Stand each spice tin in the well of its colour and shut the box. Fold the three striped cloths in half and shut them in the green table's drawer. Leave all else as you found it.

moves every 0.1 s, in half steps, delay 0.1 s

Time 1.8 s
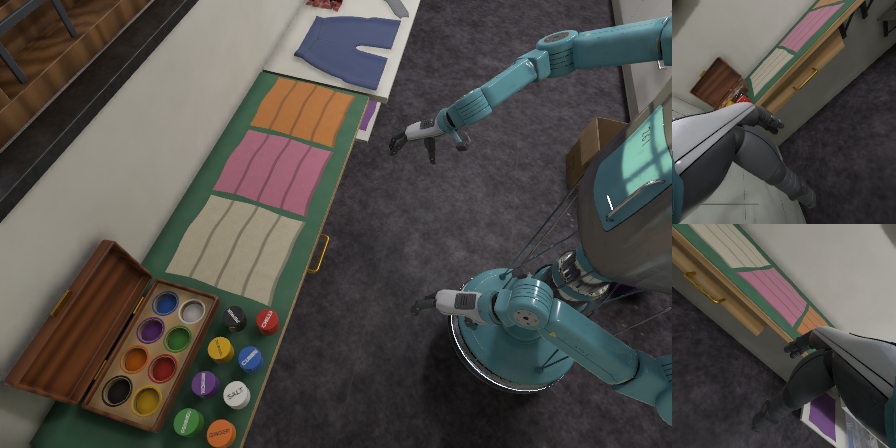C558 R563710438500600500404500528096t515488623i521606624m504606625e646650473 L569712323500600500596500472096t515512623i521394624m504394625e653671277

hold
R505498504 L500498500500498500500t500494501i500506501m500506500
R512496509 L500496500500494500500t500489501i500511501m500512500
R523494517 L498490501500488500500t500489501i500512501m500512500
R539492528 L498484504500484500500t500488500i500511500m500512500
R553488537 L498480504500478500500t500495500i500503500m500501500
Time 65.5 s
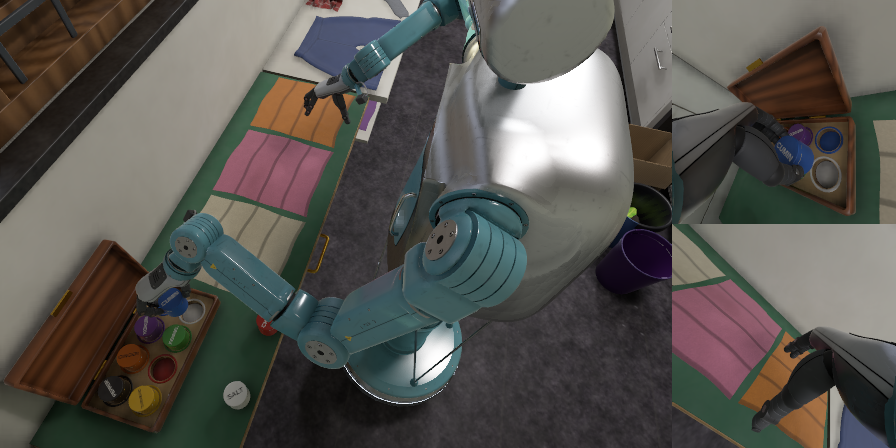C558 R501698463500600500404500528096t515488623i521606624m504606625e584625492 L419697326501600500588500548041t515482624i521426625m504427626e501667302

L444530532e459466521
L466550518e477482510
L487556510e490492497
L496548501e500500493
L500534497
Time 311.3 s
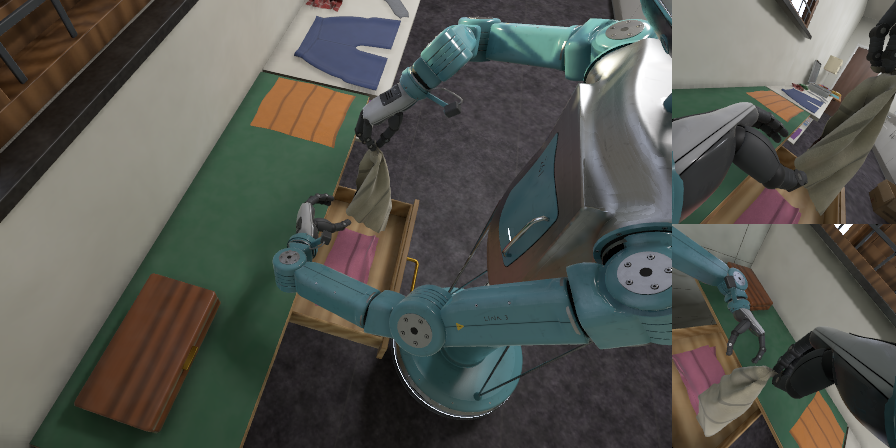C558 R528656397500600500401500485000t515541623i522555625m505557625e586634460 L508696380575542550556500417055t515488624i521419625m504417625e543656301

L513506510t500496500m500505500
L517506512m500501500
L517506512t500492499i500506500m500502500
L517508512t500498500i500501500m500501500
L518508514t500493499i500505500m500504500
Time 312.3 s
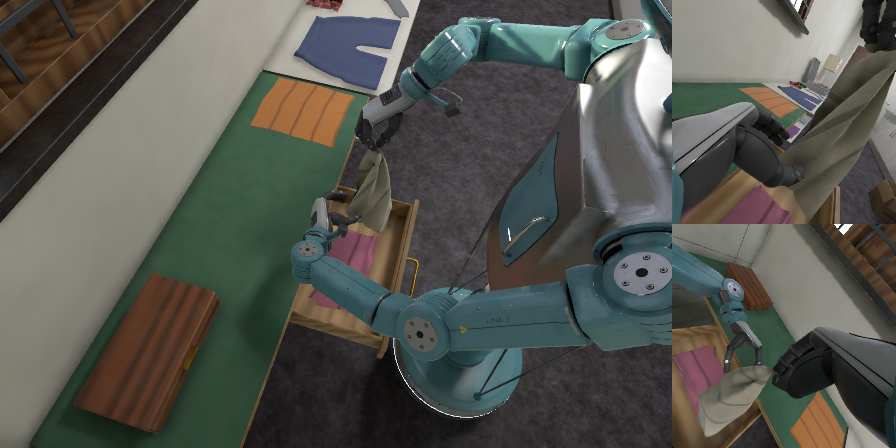C558 R528656397500600500401500485000t515541623i522555625m505557625e586634460 L517700387575542550556500417046t515484624i521422625m504423625e546660300

L505502504
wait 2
L500500500t500500501
Lt500495500i500505500m500505500
Lt500495500
Lt500495500m500505500
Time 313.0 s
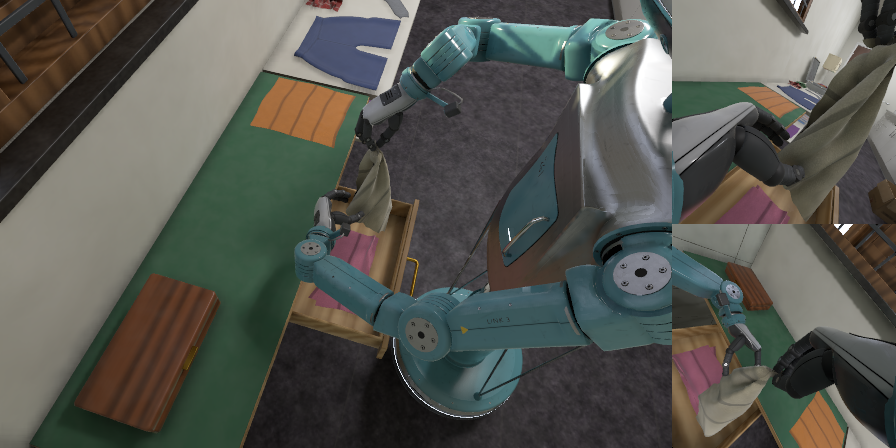C558 R528656397500600500401500485000t515541623i522555625m505557625e586634460 L518700387575542550556500417040t515481624i521426625m504426625e547661300

Lt500496500i500504500m500505500
Lt500496500i500504500m500504500
Lt500496500m500505500
Lt500496500i500504500m500505500
Lt500496500m500505500
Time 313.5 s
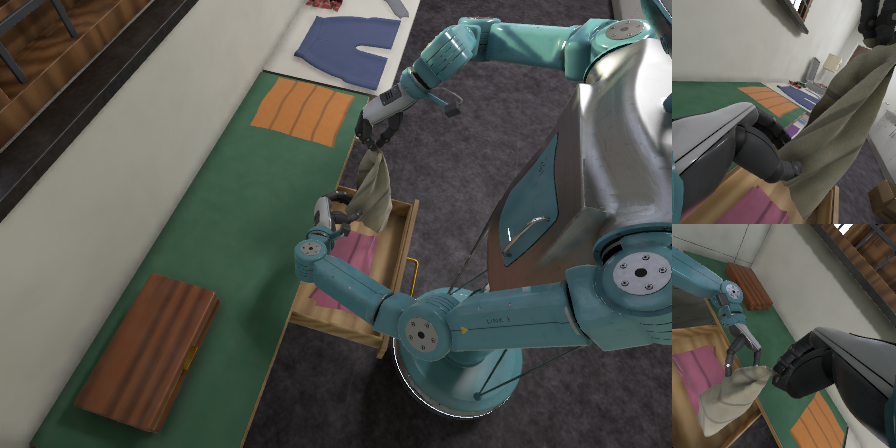C558 R528656397500600500401500485000t515541623i522555625m505557625e586634460 L518700387575542550556500417029t516476624i521431625m504433625e547661300

Lt500496500i500504500m500505500
Lt500496500i500504500m500505500
Lt499496500m500505500
Lt499496500i500504500m500505500
Lt500496500i500504500m500505500
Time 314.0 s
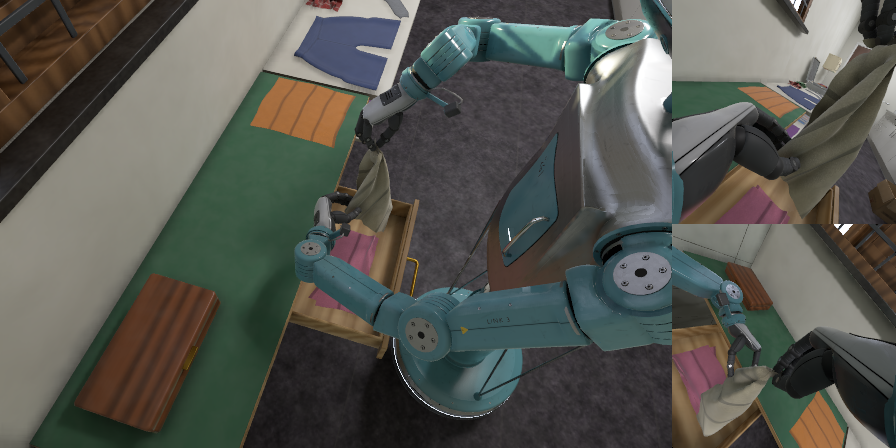C558 R528656397500600500401500485000t515541623i522555625m505557625e586634460 L518700387575542550556500417016t515470624i521436625m504440625e547661300

Lt500496500i500504500m500505500
Lt500496500i500504500m500505500
Lt500496500i500504500m500505500
Lt500495500i500504500m500505500
Lt500495500i500504500m500505500
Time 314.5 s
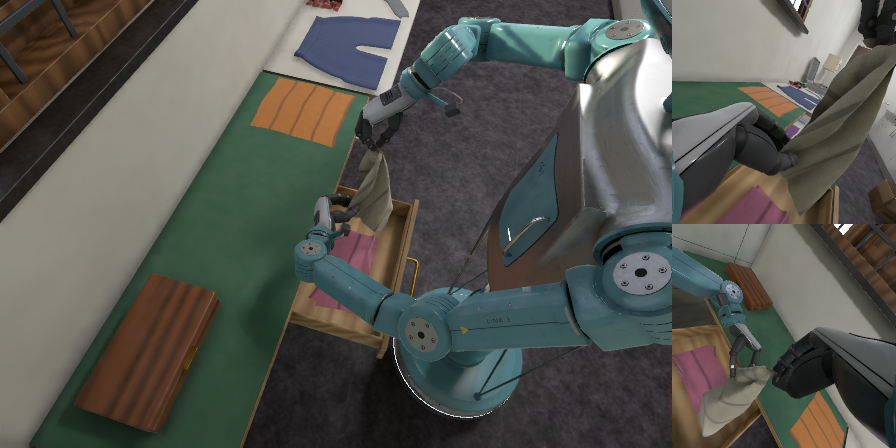C558 R528656397500600500401500485000t515541623i522555625m505557625e586634460 L518700387575542550556500417003t515464624i521442625m504448625e547661300

Lt500495500i500504500m500505500
Lt500495500i500505500
Lt500493500i500505500
Lt500494499i500506499
Lt500497498i500507498
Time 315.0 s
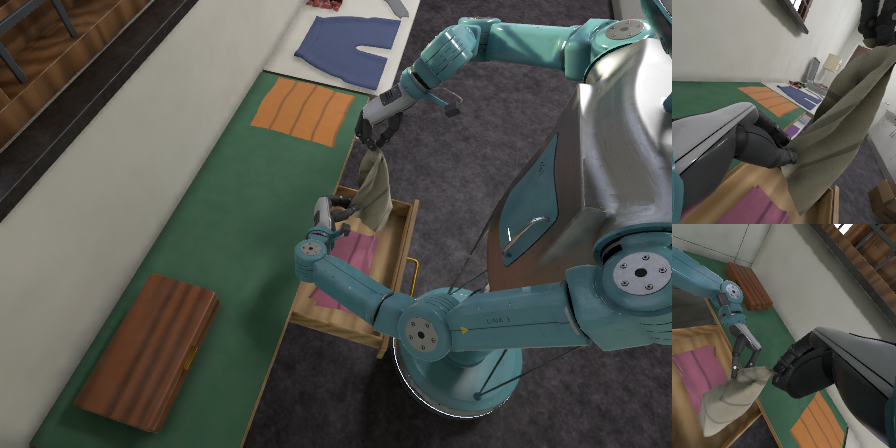C558 R528656397500600500401500485000t515541623i522555625m505557625e586634460 L518700387575542550556500417000t516461626i521447626m504451627e547661300

Lt500488496i499507497m500505497
Lt501481493i498511496m500507496
Lt502475491i498513495m501508496
Li499514494m501507496
hold
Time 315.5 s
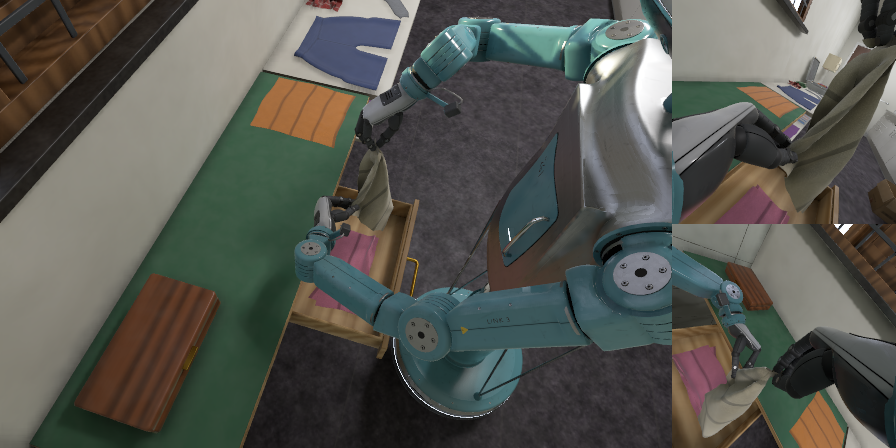C558 R528656397500600500401500485000t515541623i522555625m505557625e586634460 L518700387575542550556500417000t516460625i521448626m504453626e547661300

hold
hold
hold
hold
hold
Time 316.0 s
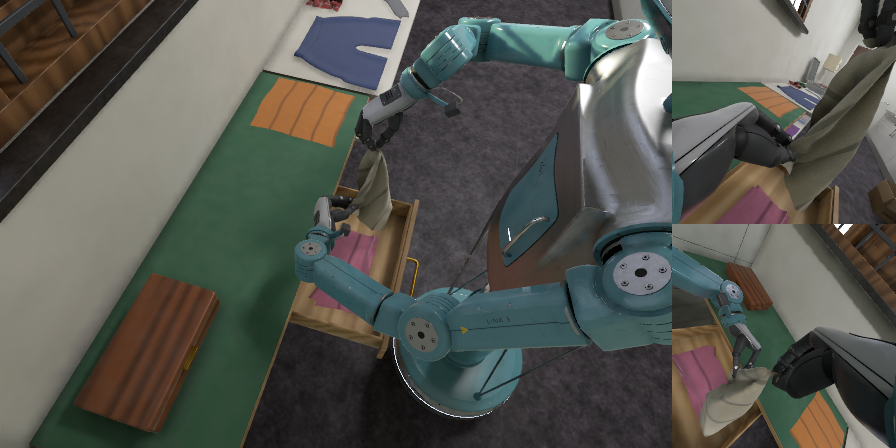C558 R528656397500600500401500485000t515541623i522555625m505557625e586634460 L518700387575542550556500417000t516459625i524448626m503453625e547661300

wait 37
L499500498498500501500
L499500496
R497502500500502500500 L498500491497498502500
R497502500500504500500 L498498487495496504500
R497502500500504500500 L497496482492494506500
R496504501500504500500 L494498479490492507500
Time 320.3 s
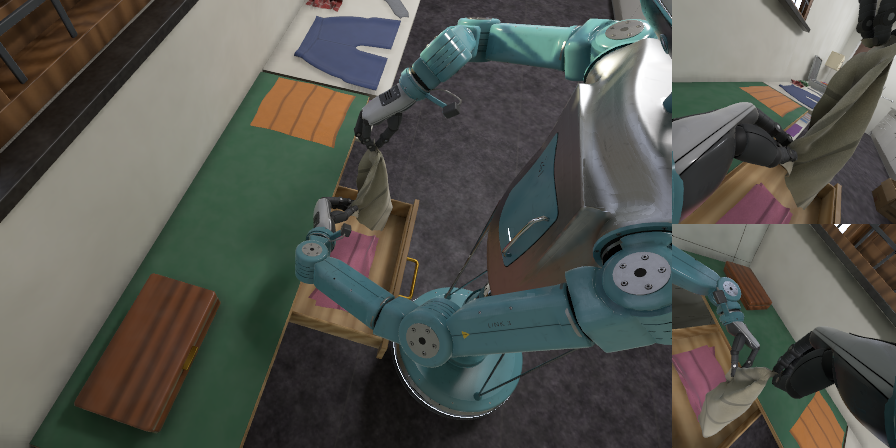C558 R527656397500600500401500486000t515541623i522555625m505557625e586634460 L517700385573546551557499418000t517459625i524448626m503453625e548661295

R494504502500506500500 L495496476489492506500
R494504502500506500500 L495492474488492507500
R493506500500506500500 L495490471487492510500
R493506500500506500500 L494490469487490510500
R493506500500508500500 L493488468486488511500
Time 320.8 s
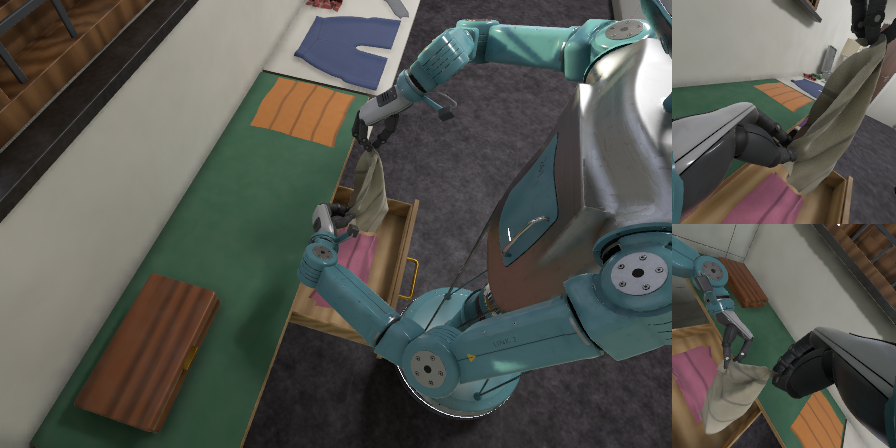C558 R526657397500600500400500491000t515541623i522555625m505557625e585635459 L516699379566556550563495423000t517459625i524448626m503453625e548661285

R493506500500508500500 L492486466484488512500
R491506502500508500500 L493482465484488512500
R492506503500510500500 L495478466484488512500
R491508502501510502500 L495476466482488513500
R491508502501510502500 L495476466481488512500
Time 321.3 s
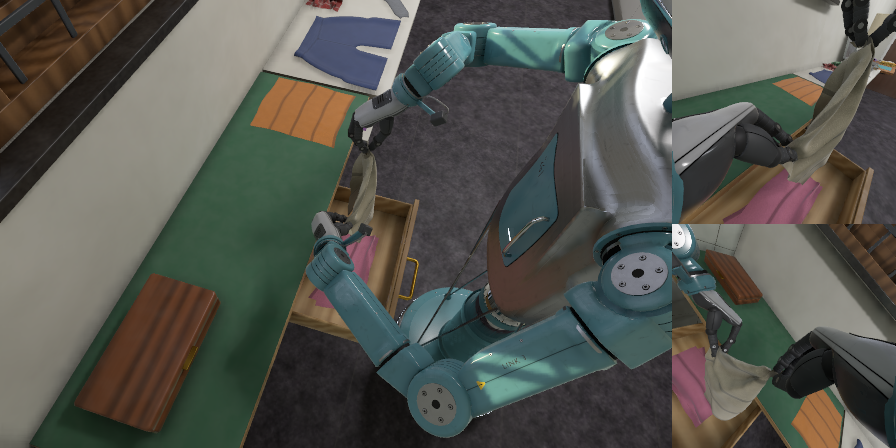C558 R524659398500600500400500500000t515541623i522555625m505557625e584636457 L513695369552571548573492432000t517459625i524448626m503453625e547656269

R491508502500510500500 L495474466480486513500
R491508502500510500500 L494472469480486513500
R491508502500508500500 L495470471481486514500
R491506502500508500500e495496496 L498468474482486513500
R491506502500510500500 L497466477481488512500
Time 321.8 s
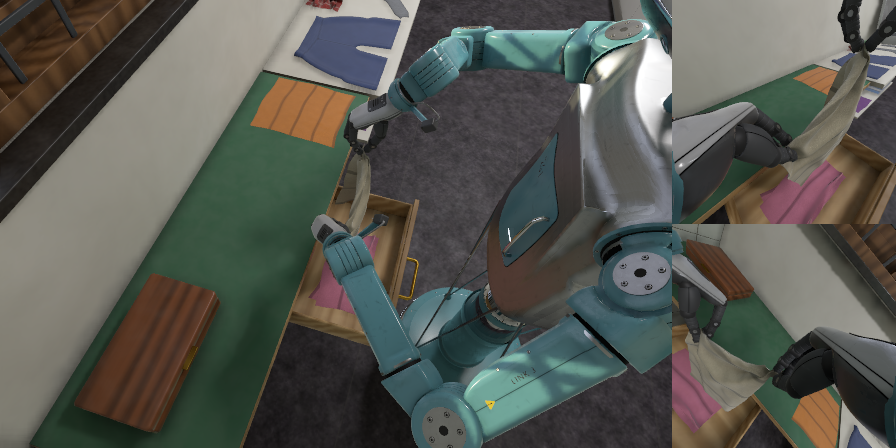C558 R521661398500600500400500508000t515541623i522555625m505557625e583637455 L511689361538583540582491443000t517459625i524448626m503453625e546651262

R490506500500510500500 L497466480480488513500
R491508502500510500500 L497466482481486514500
R491508502500510500500 L500466483482486513500
R491508502500508500500 L499464486484488512500e481480504
R491506502501508502500 L499466488483488510500
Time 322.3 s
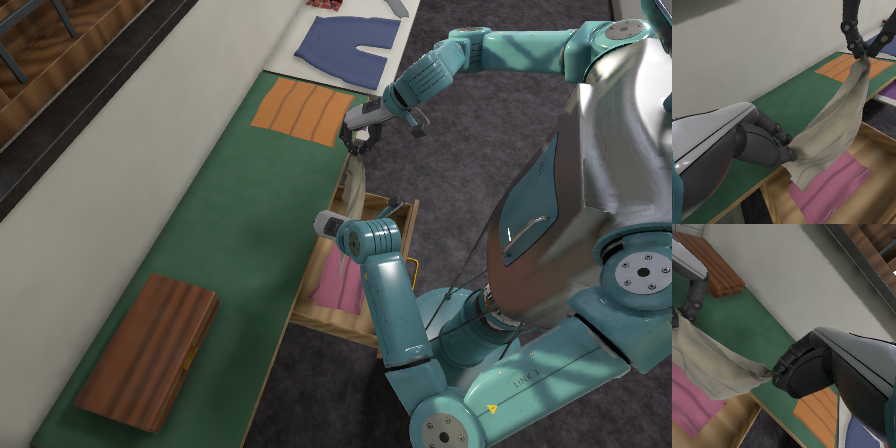C558 R519663399500600500402500517000t515541623i522555625m505557625e581637453 L510679354521594528590493457000t517459625i524448626m503453625e543646261

R491506502501508502500 L498468491483490510500
R493504500500508500500 L501470494484490509500
R494506502500506500500 L502472496487490510500
R494504502500506500500 L502474499487492510500
R496504501500506500500 L500476500488492507500
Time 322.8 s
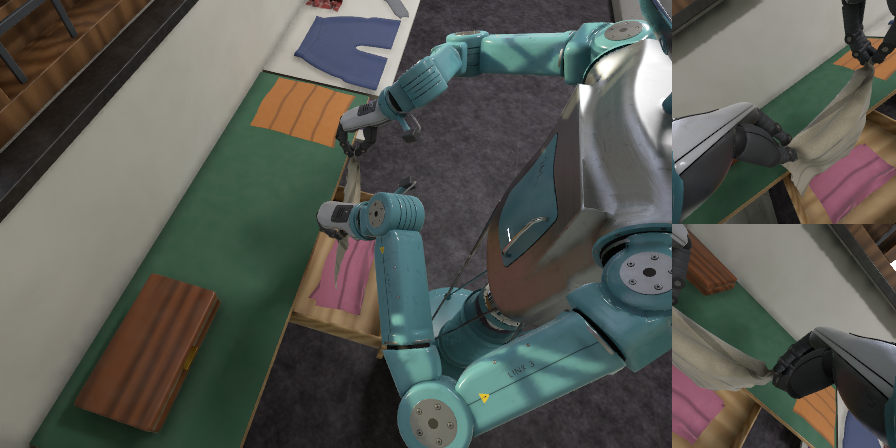C558 R517664399500600500403500523000t515541623i522555625m505557625e580638452 L510671352510598518594496466000t517459625i524448626m503454625e539643265

R496504501500504500500 L500478500489494506500
R496504501500504500500 L502484499492494506500
L502488499494496505500
R498502501500502500500 L500492500495498504500
R498502501 L498494501497498502500
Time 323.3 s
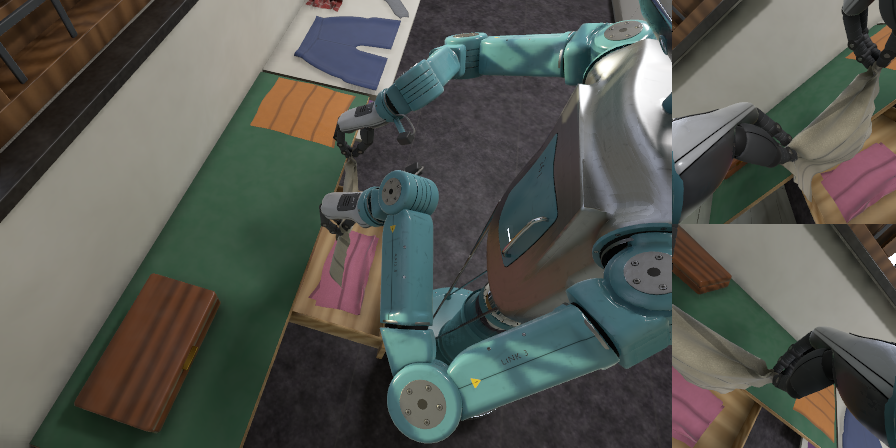C558 R516665399500600500404500527000t514541623i522555625m505557625e579638451 L509666351503600509596500472000t517459625i524448626m503454625e536641270

hold
hold
hold
hold
hold
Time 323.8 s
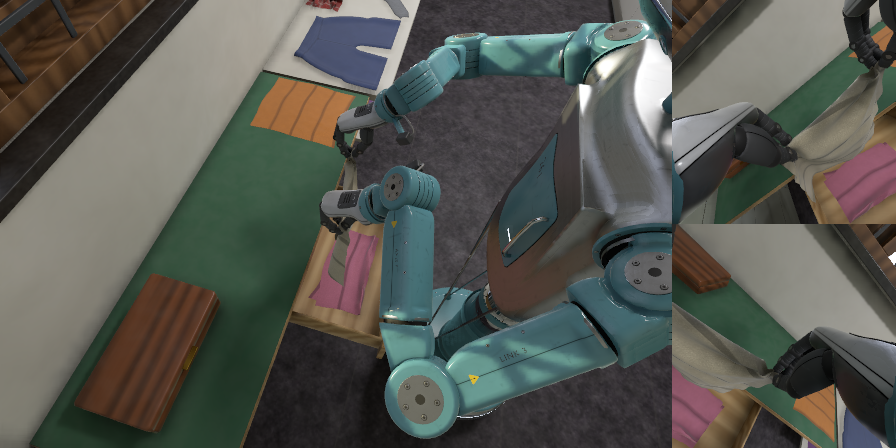C558 R515666399500600500404500528000t514541623i522555625m505557625e579638451 L509666352502600508596500472000t517459625i524448626m503454625e535640271

hold
hold
hold
hold
hold
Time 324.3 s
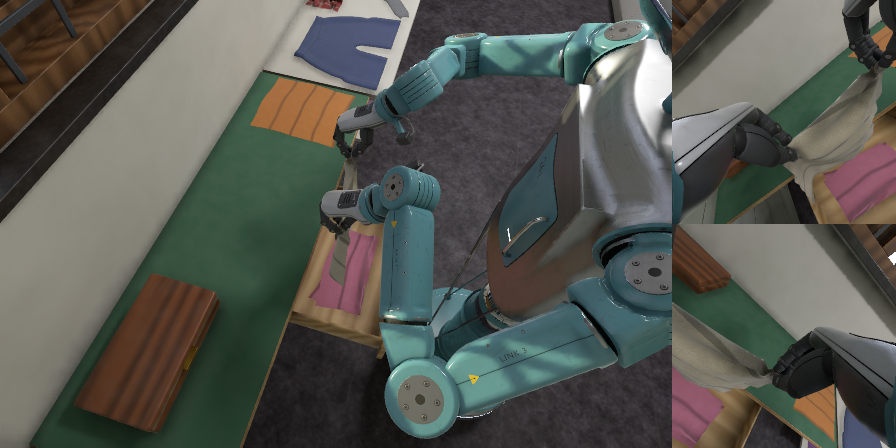C558 R515666399500600500404500528000t514541623i522555625m505557625e579638451 L509666352502600508596500472000t517459625i524448626m503454625e535640271

hold
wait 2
R500506500e501512494 L500504500e502512503
R500520500e504544485 L500518500e508542511
R499536498e503576478 L500536500e512572516
R499550498e503590475 L500550500499500498500e513586518
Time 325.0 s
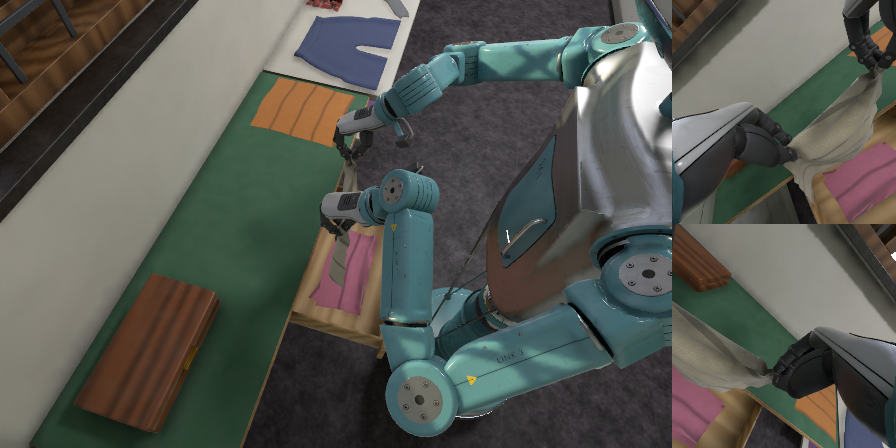C558 R516669399500600500404500528000t514541623i522555625m505557625e580642449 L509668352502600508596500472000t517459625i524448626m503454625e536644272

R498556501e505590474 L500556500e514586519
R500550500e503582475 L500550500e512578516
R500542500e499576476 L500542500e510572517
R500534500e498570474 L500534500e506570521
R502520499e494562472 L500520500e504562525
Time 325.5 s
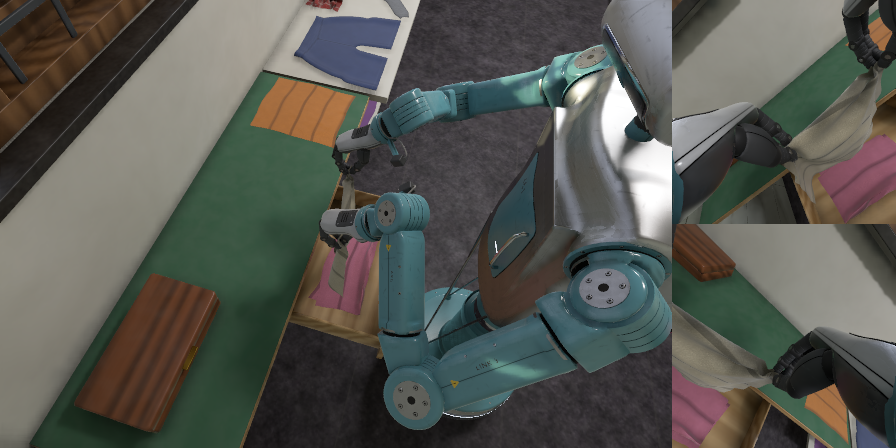C558 R515682399500600500404500528000t514541623i522555625m505557625e581669442 L509683352503600508596499472000t517459625i524448626m503454625e540670277

Re496538475 Le506538521
hold
hold
hold
R498502501 L500502500
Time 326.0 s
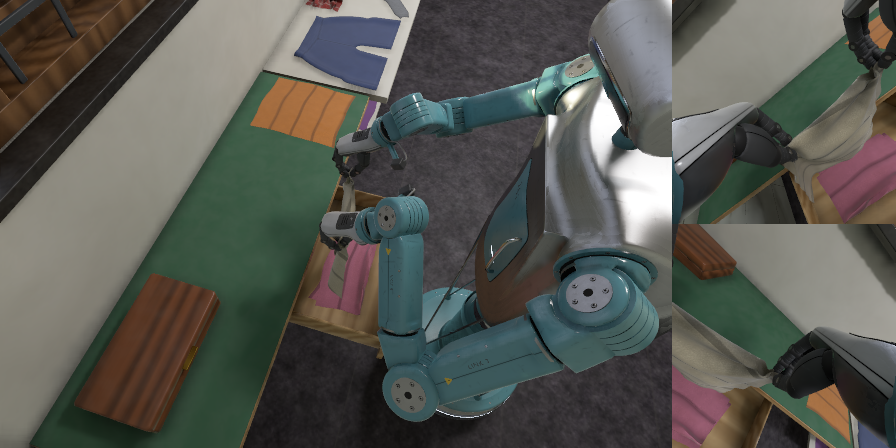C558 R516683399500600500404500528000t514541623i522555625m505557625e580674438 L509683352503600508596499472000t517459625i524448626m503454625e541675280

hold
R498500501 L498500501501500502500
R496500501 L494502502
R490502503 L488504504500500503500
R482502506500500503500 L481506504
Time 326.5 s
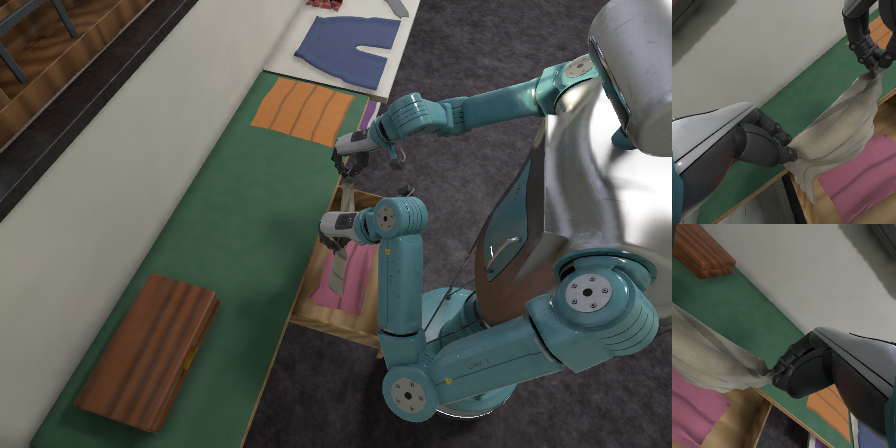C558 R515683399500600500404500528000t514541623i522555625m505557625e580674438 L509683352502600508596500472000t517459625i524448626m503454625e541675280

R473504508501500504500 L472506509500500503500
R467506510501500504500 L463508511499500506500
R460506510501500504500 L457512513500500507500
R457506513502502506500 L451512515500500507500
R455506514502500506500 L449512516500500507500
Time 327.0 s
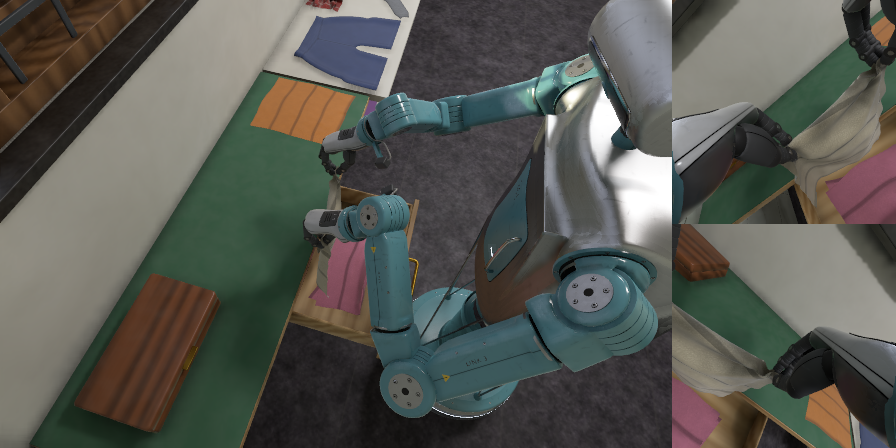C558 R505684402496600501404496528000t514541623i522555625m505557625e578672438 L498686355497600508596505472000t517459625i524448626m503454625e539673282

R454508515502500506500 L449512516500500507500
R454508515502500506500 L448514514500500507500
R454512512502500506500 L448514514499500508500
R454514512500500507500 L448514514499500508500
R455516514500500507500 L449514516500500507500
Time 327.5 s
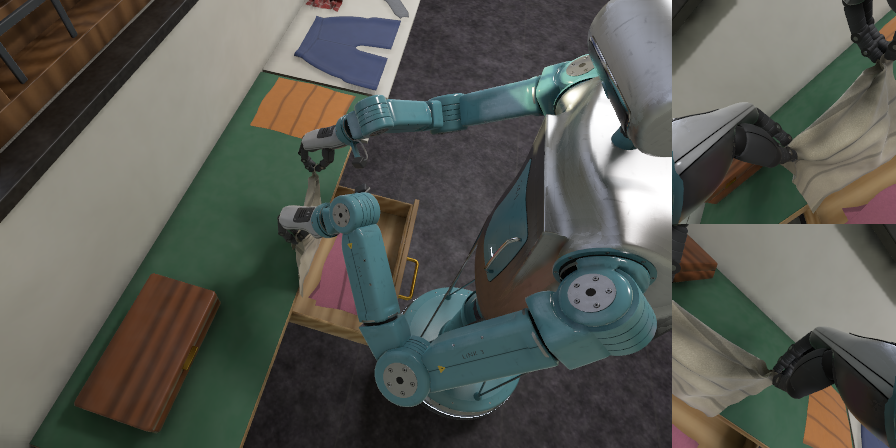C558 R494687406492600503404492528000t514541623i522555625m505557625e576670437 L485689359492599507595510472000t517459625i524448626m503454625e538672285

R456516515500500507500 L449514516500498507500
R458518514503500508500 L449514516500500507500
R458518514503500508500 L449514516499500506500
R457518513502500506500 L448514514499500506500e487486520
R457518513500500507500 L451512515500500507500e487486520
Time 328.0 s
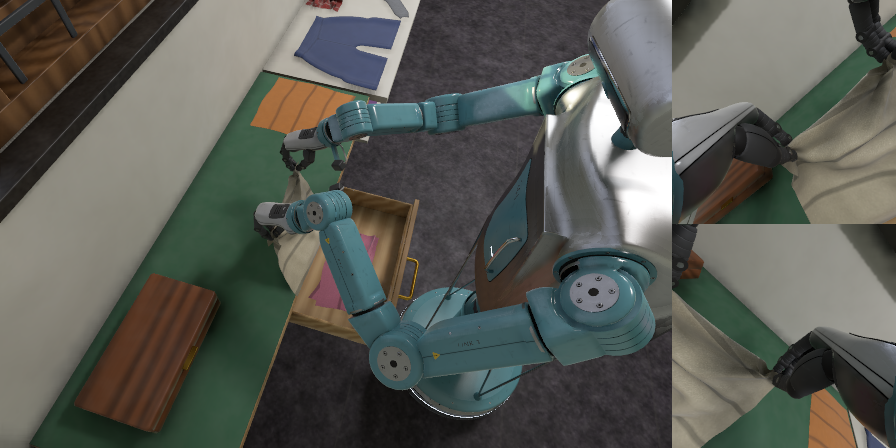C558 R480692410486599505405485528000t514541623i522555625m505557625e573668434 L469693363486599506595515472000t517459625i524448626m503454625e534669292

R460518513500500507500 L452512513500498507500
R466516511502500506500 L457512513500498507500
R470514510 L463510511499500506500
R476512508501500504500 L470508507499500506500
R479508506 L478506507
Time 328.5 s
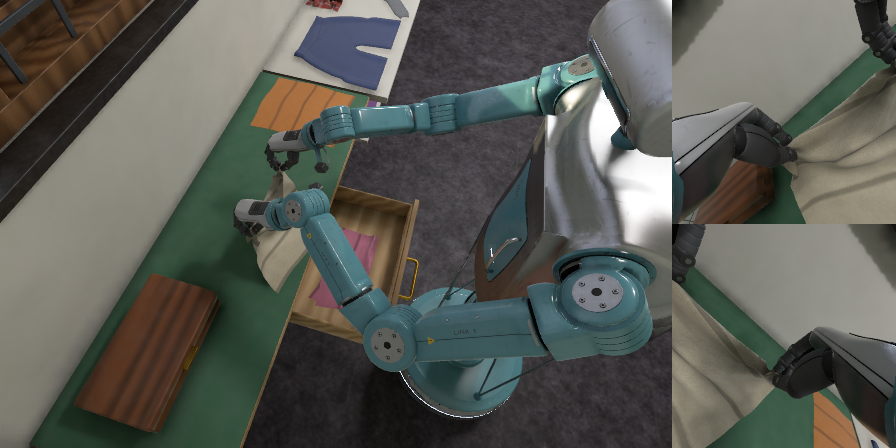C558 R471696413482598506406481528000t514541623i522555625m505557625e570666431 L458696366481598506594520473000t517459625i524448626m503454625e532666298

R485506504 L484504505
R492504503501500502500 L488502504501500502500
R497502502 L494502502
hold
hold
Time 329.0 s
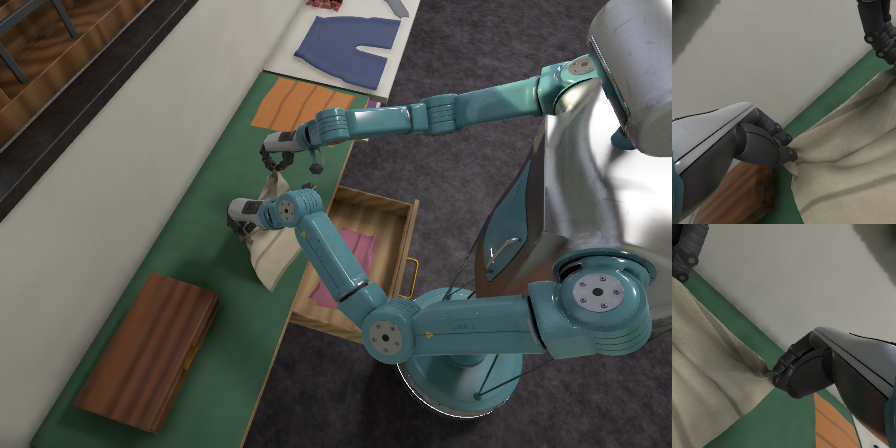C558 R469697414481598506406480528000t514541623i522555625m505557625e569665430 L455697367480598506594521473000t517459625i524448626m503454625e532666300

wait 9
R498502501 L497504500500500503500
R496504501 L496508501
R494508499500500503500 L492514503501500504500
R493512500 L490520503503500508500
R492516503500500503500 L490526503503500510500
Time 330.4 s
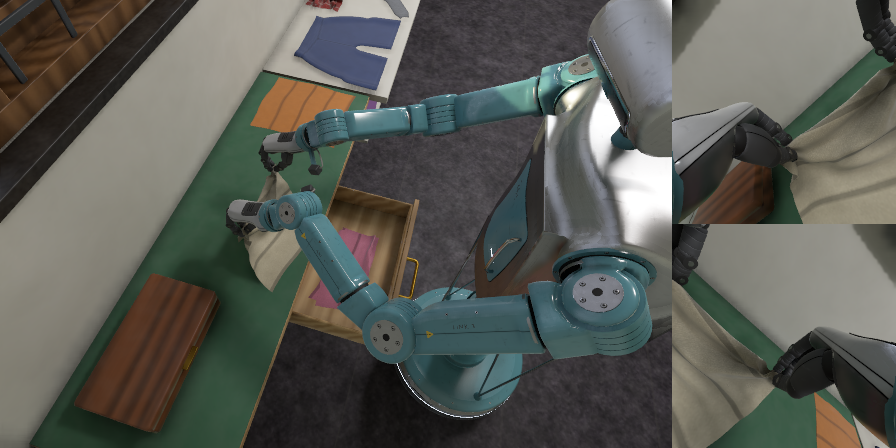C558 R468699414480598506406479528000t515541623i522555625m505557625e569665430 L454700368476597507593525473000t517459625i524448626m503454625e533667300

R491516502 L492528503502500513500
R491518502502500503500 L503530500
R491518502 L515526496501500504500
R494518502500500503500 L524522495
R496518501500500503500 L526520495
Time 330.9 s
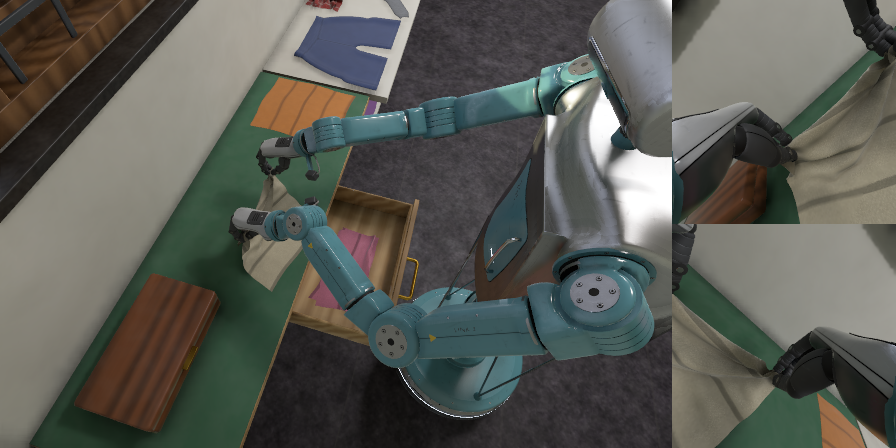C558 R466703415477597507407476527000t515541623i522555625m505557625e569666428 L455706368470595508591531473000t517459625i524448626m503454625e536671299

R497520500 L528520494
R499522498 L528520494
R499520498 L526522495
R500520497 L524524495500500497500
R502520496 L522524493e508508487
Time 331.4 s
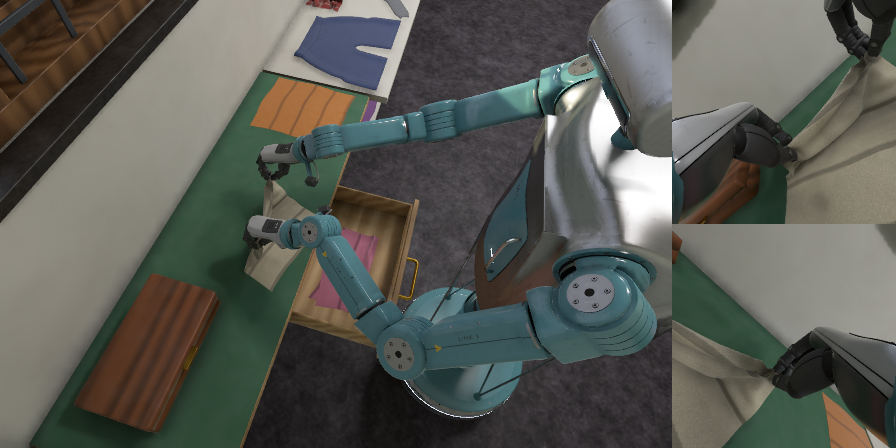C558 R465709414477597507407476527000t515541623i522555625m505557625e569667426 L463712366471595508591531473000t517459625i524448626m503454625e541677295

R502520496499500498500 L522524496499500496500
R500518497 L522524496
R500518497499500496500 L522526496499500496500
R500516497 L519524496499500496500
R499514496 L515518496
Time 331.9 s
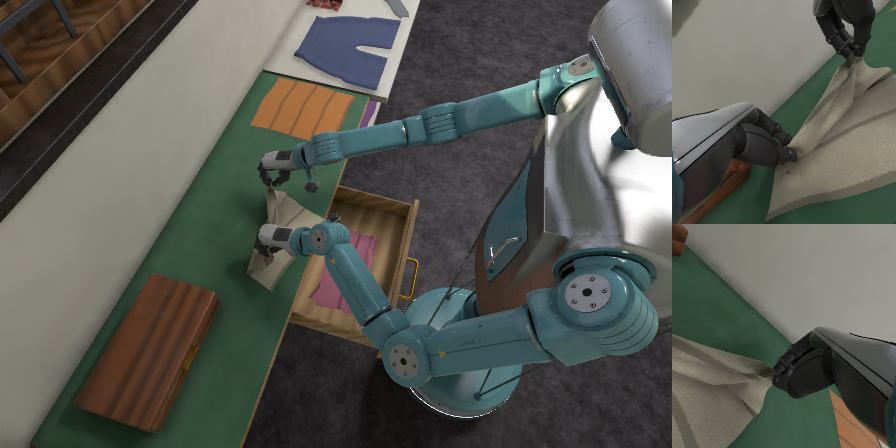C558 R465714413479598506406478527000t515541623i522555625m505557625e569667424 L468719365474596508592527473000t517459625i524448626m503454625e543679292

R500510497499500498500 L512514496499500498500
R500506497 L508508497
R500502500 L502504499
L500502500
hold
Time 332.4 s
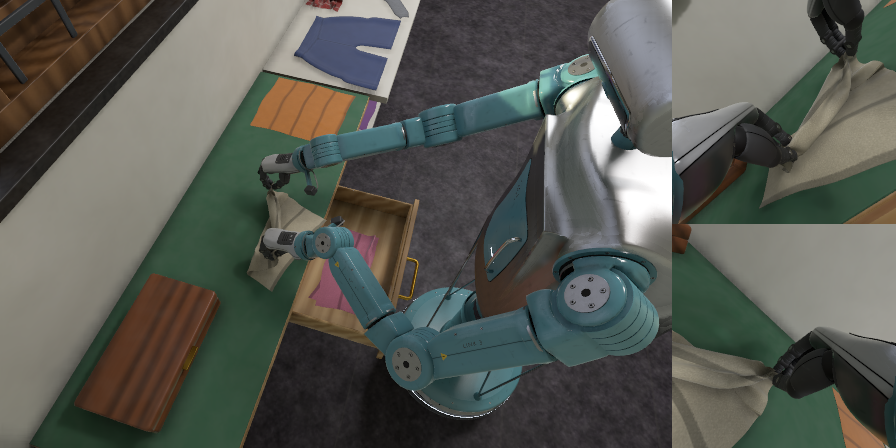C558 R465715413480598506406479528000t515541623i522555625m505557625e569667423 L470721364474596507593527473000t517459625i524448626m503454625e544680292

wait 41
L497500500
R497500500501500502500 L494500502501500502500
R494500502501500504500 L485500504501500504500
R492500503502500506500 L481500504502500506500
R492500503502500506500 L476498505503500508500
